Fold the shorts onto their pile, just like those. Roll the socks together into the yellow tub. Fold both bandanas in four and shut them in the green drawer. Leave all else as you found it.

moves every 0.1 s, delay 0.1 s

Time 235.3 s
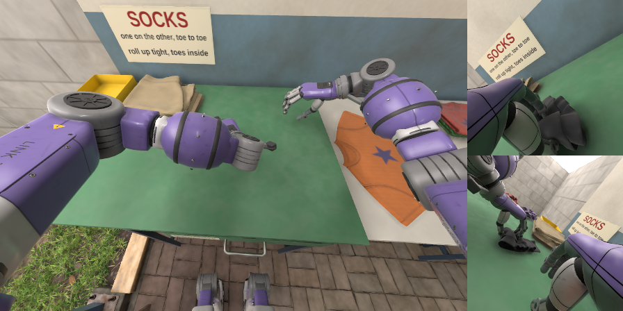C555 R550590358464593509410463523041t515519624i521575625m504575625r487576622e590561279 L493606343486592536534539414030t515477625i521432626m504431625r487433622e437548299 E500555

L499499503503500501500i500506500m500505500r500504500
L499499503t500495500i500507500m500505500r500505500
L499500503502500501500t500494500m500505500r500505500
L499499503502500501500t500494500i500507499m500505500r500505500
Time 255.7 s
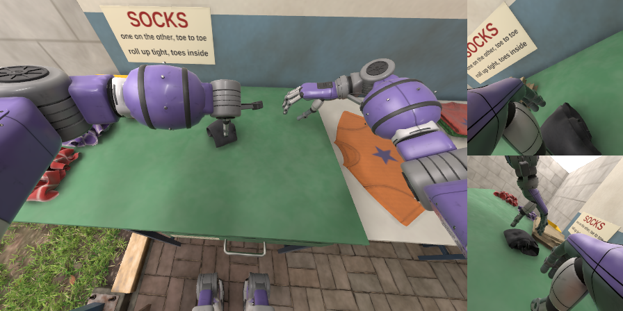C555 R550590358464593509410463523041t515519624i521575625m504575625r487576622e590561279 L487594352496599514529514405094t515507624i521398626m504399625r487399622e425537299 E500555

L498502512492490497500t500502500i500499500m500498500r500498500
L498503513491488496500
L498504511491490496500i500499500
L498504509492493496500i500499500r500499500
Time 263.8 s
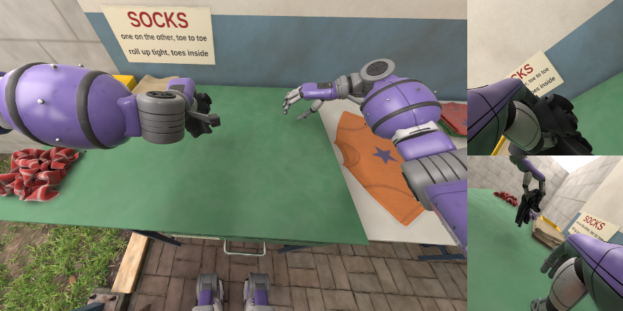C555 R550590358464593509410463523041t515519624i521575625m504575625r487576622e590561279 L468573344495588547509547412015t517468625i521438626m504439625r487443622e399527285 E500555

hold
hold
hold
hold
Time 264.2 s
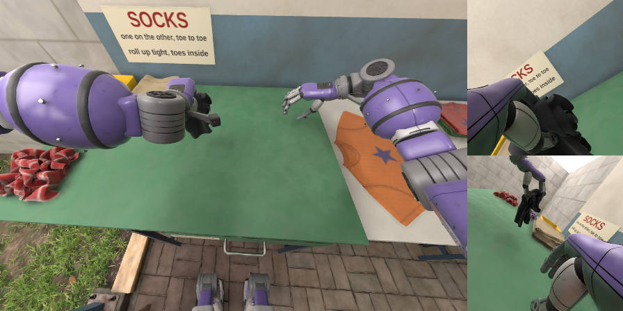C555 R550590358464593509410463523041t515519624i521575625m504575625r487576622e590561279 L468573344495588547509547412015t517468625i521438626m504439625r487443622e400527286 E500555

hold
hold
hold
hold
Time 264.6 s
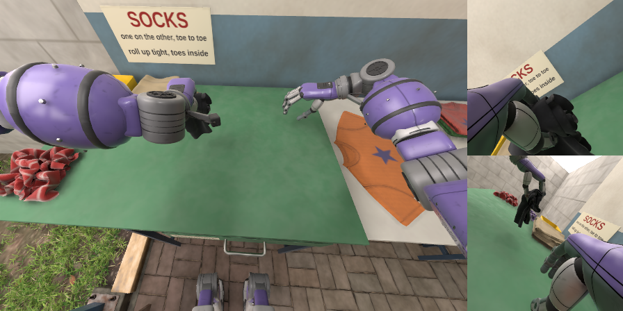C555 R550590358464593509410463523041t515519624i521575625m504575625r487576622e590561279 L468573344495588547509547412015t517468625i521438626m504439625r487443622e400527286 E500555

hold
hold
hold
hold
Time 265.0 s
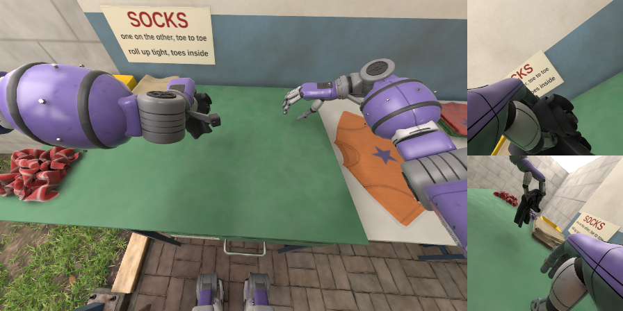C555 R550590358464593509410463523041t515519624i521575625m504575625r487576622e590561279 L468573344495588547509547412015t517468625i521438626m504439625r487443622e399527286 E500555

hold
L490495503500501500500
L480490507499502500500
L475488508498502500500
L475488509
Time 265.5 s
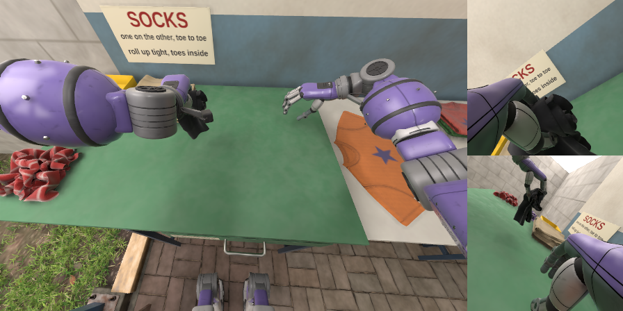C555 R550590358464593509410463523041t515519624i521575625m504575625r487576622e590561279 L464571345496589546508546412015t517468625i521438626m504439625r487443622e395525282 E500555

L476488509499501499500e483491481
L477488508499502499500e485491481
L476488508499502500500e487493482
L476489508499502500500
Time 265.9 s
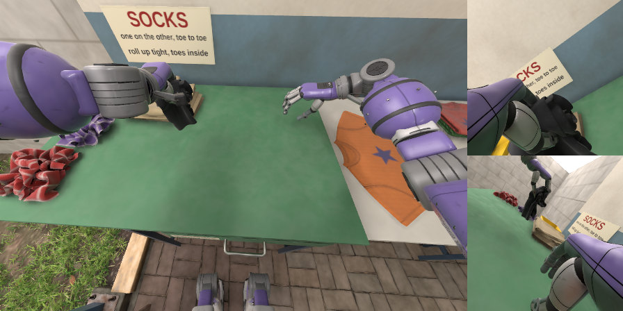C555 R550590358464593509410463523041t515519624i521575625m504575625r487576622e590561279 L453565349497590544506544410015t518468625i521438626m504439625r487443622e388522274 E500555

L476489509498502500500
L476488509
L476488508499501500500
L477489508499501500500
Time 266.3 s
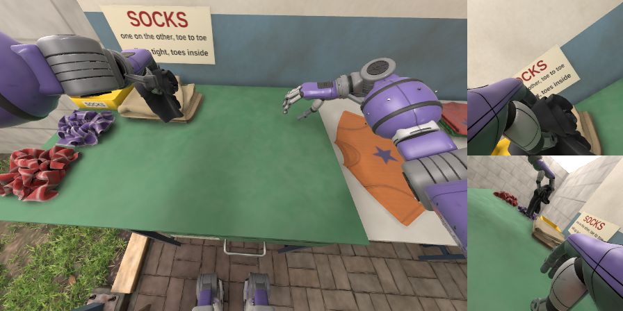C555 R550590358464593509410463523041t515519624i521575625m504575625r487576622e590561279 L443560353498591542504542409015t518468625i520438626m504439625r487443622e383520266 E500555

L486493505
L496498501500501500500
hold
hold
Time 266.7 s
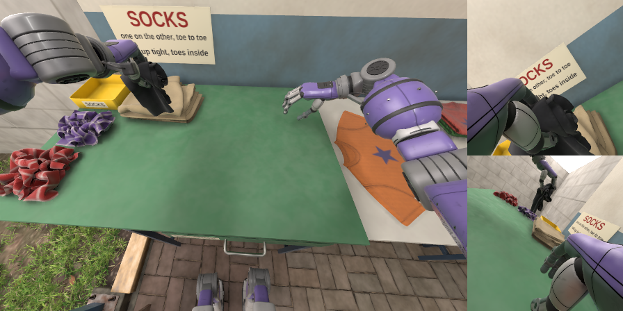C555 R550590358464593509410463523041t515519624i521575625m504575625r487576622e590561279 L437557355499591541503541409015t518468625i520438626m504439625r487443622e381519262 E500555

L500500500
B502503498
B506508493
B512515487
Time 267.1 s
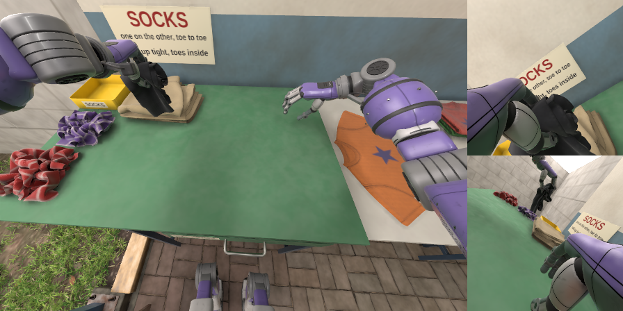C555 R550590358464593509410463523041t515519624i521575625m504575625r487576622e590561279 L436557355499591541503541409015t518468625i520438626m504439625r487443622e380519263 E500555

B517521482
B521527478
B524530474
B526532472
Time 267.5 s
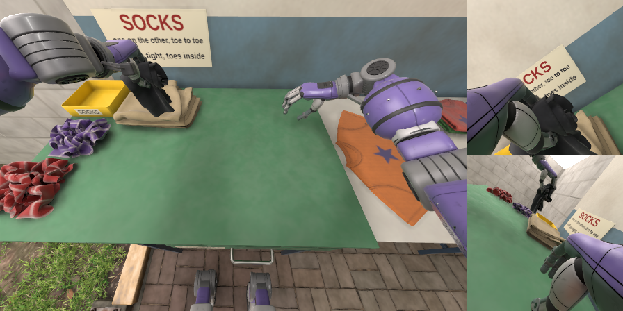C555 R550590358464593509410463523041t515519624i521575625m504575625r487576622e590561279 L436557355499591541503541409015t518468625i520438626m504439625r487443622e380519262 E500555

B527533471
B526533472
B525531473
B522527477
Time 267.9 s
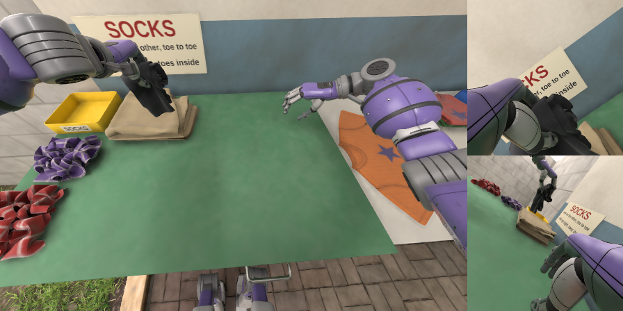C555 R550590358464593509410463523041t515519624i521575625m504575625r487576622e590561279 L437557355499591541503541409015t518468625i520438626m504439625r487444622e381519262 E500555

B518522481
B513517485
B508511490
hold
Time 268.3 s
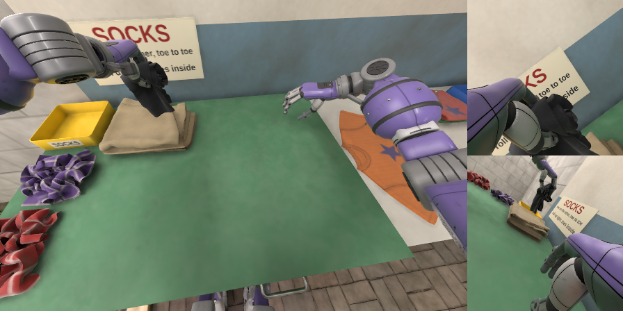C555 R550590358464593509410463523041t515519624i521575625m504575625r487576622e591561278 L437558355499591541503541409015t518468625i520438626m504439625r487444622e381519262 E500555

hold
hold
hold
hold
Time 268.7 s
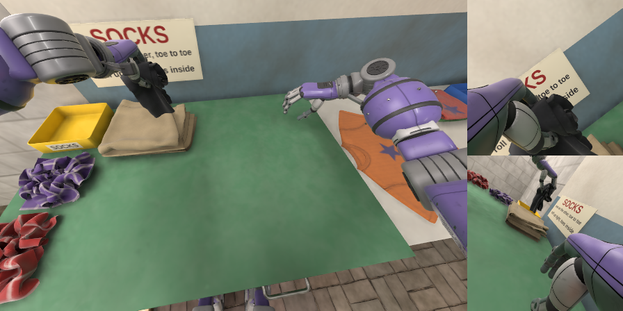C555 R550590358464593509410463523041t515519624i521575625m504575625r487576622e590561279 L437557355499591541503541409015t518468625i520438626m504439625r487444622e380519262 E500555

hold
hold
hold
hold
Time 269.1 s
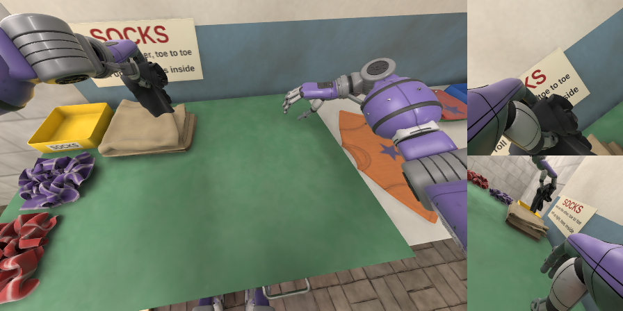C555 R550590358464593509410463523041t515519624i521575625m504575625r487576622e590561279 L437557355499591541503541409015t518468625i520438626m504439625r487444622e381519262 E500555

hold
hold
hold
hold
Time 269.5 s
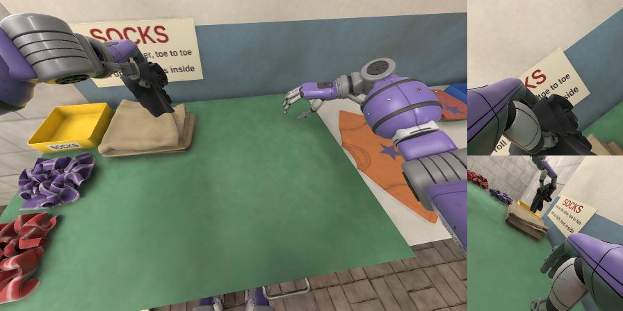C555 R550590358464593509410463523041t515519624i521575625m504575625r487576622e590561279 L437557355499591541503541409015t518468625i520438626m504439625r487444622e381519262 E500555

hold
hold
hold
hold
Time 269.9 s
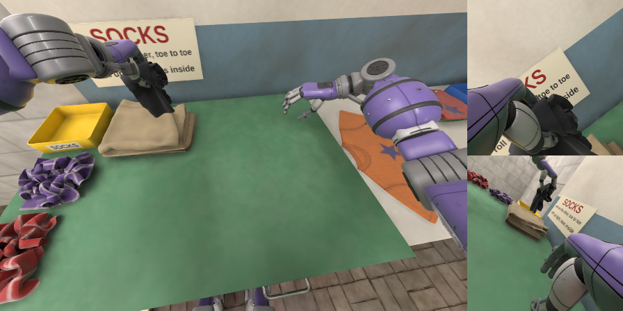C555 R550590358464593509410463523041t515519624i521575625m504575625r487576622e590561279 L437557355499591541503541409015t518468625i520438626m504439625r487444622e381519262 E500555

hold
hold
hold
hold
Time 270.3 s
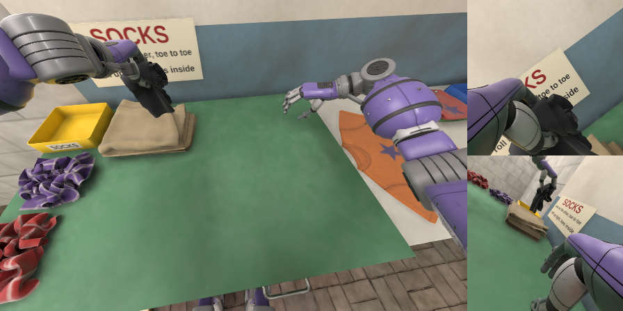C555 R550590358464593509410463523041t515519624i521575625m504575625r487576622e590561279 L437557355499591541503541409015t518468625i520438626m504439625r487444622e381519262 E500555

hold
hold
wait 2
L479500501
L458500503501499500500
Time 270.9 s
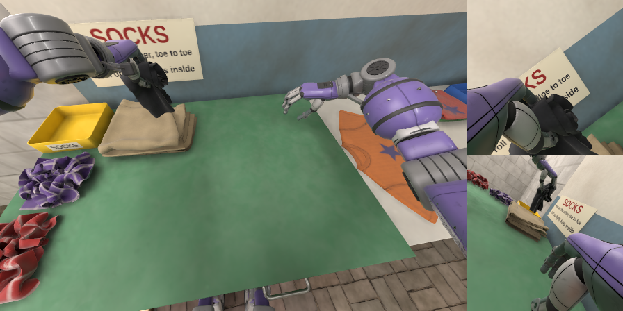C555 R550590358464593509410463523041t515519624i521575625m504575625r487576622e590561279 L436557355499591541502541409015t518468625i520438626m504439625r487444622e381519262 E500555

L449500504501498500500
L452501504501498500500
L454501505
L456501505501499500500
